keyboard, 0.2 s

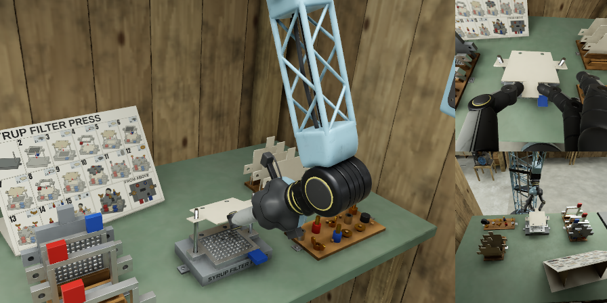R 71 468 714, -42 65 63, 84 1 54, 25, tips 0 -26 175, 30 95 176, 0 22 177, -30 94 176. Base. Camera 1481, 2 40 91, 100 -6 0

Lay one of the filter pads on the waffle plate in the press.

> f23 x15
